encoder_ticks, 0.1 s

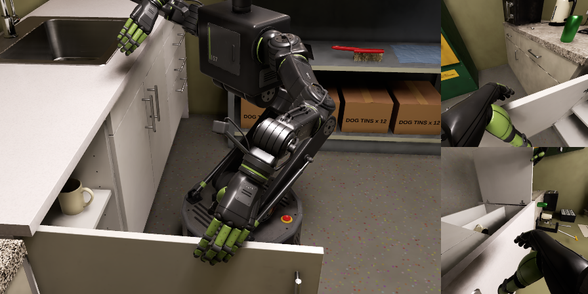R joints 123 43 -77 138 -99 95 -159, 368 -139 1013, 53 -49 -69, 58 81 -13, 92, tips 15 -7 125, 21 100 125, 4 100 126, -13 101 122, -28 100 105. L joints 79 58 -51 43 77 -63 30, 628 573 881, 30 -43 -85, -76 -65 6, 96, tips 15 11 123, 21 -105 124, 4 -105 125, -13 -106 122, -28 -104 103. Torso joints 241. Camera 1033 1104 1499, -54 -65 -54, -77 64 -1
3444,2542,1171,3613,923,3124,239,92,15,-7,125,21,100,125,4,100,126,-13,101,122,-28,100,105,2950,2709,1468,2539,2921,1331,2392,96,15,11,123,21,-105,124,4,-105,125,-13,-106,122,-28,-104,103,241

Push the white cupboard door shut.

3445,2542,1172,3614,924,3124,239,93,15,-7,125,21,100,125,3,100,126,-12,101,122,-28,99,105,2909,2723,1478,2562,2942,1336,2402,96,15,11,124,21,-105,125,4,-105,126,-12,-106,122,-28,-103,103,241
